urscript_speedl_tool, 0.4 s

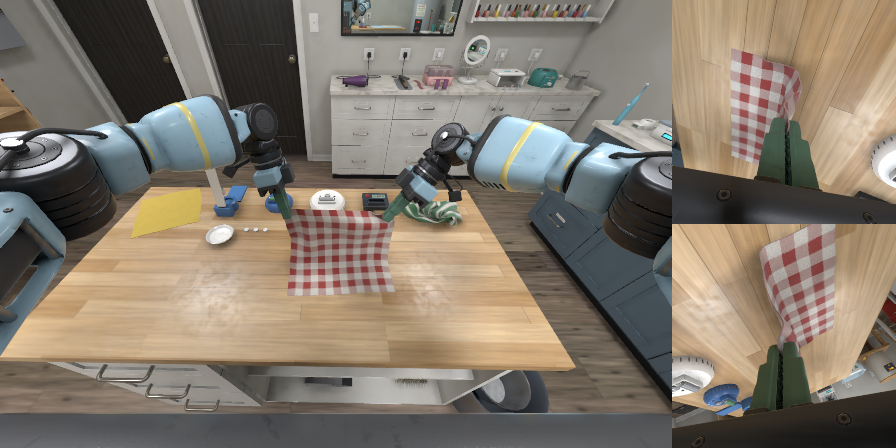R 130 401 431, -57 80 -19, -1 -24 -97, 2. L -121 390 430, 21 95 -23, 1 24 97, 2. Base. Head 0 45. Camera 1395, 0 71 71, 100 0 0

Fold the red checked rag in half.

speedl(in_tool([0.015, -0.044, 0.023, 0.00, 0.00, 0.00]), a=5) # right
rq_move(252) # right
speedl(in_tool([0.005, 0.046, 0.025, 0.00, 0.00, 0.00]), a=5) # left
rq_move(254) # left
set_base([0.000, 0.000, 0.000])
set_head([0.00, 0.00])
